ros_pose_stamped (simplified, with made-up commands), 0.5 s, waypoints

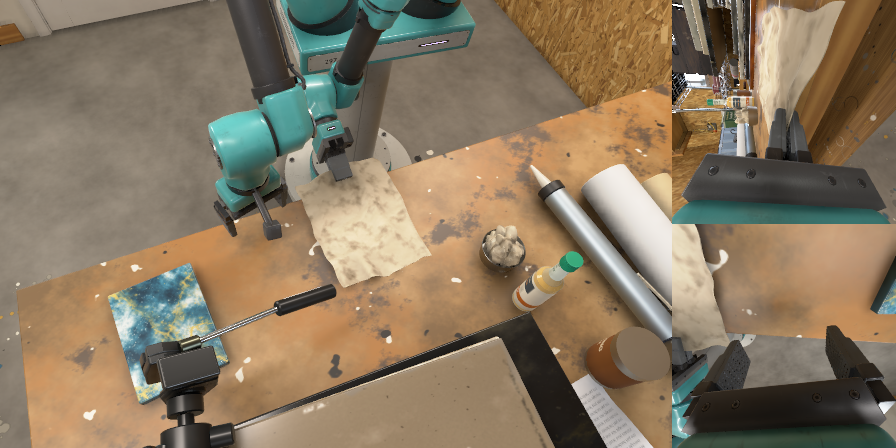R 596 -445 87, 0 0 -100, 35 -94 0, 94. L 512 -247 11, 95 9 -30, -29 -3 -96, 2. Camera 1026 -462 804, -45 19 -88, 29 96 6
right_pose: {position: {x: 0.5961, y: -0.4445, z: 0.0868}, orientation: {x: 0.984, y: 0.179, z: 0.001, w: 0.000}}
right_gripper: {position: 0.0940}
left_pose: {position: {x: 0.5123, y: -0.2470, z: 0.0113}, orientation: {x: -0.597, y: 0.540, z: -0.398, w: 0.440}}
left_gripper: {position: 0.0019}

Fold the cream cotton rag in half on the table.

left_pose: {position: {x: 0.5006, y: -0.2474, z: 0.0525}, orientation: {x: -0.673, y: 0.610, z: -0.279, w: 0.310}}
left_gripper: {position: 0.0000}
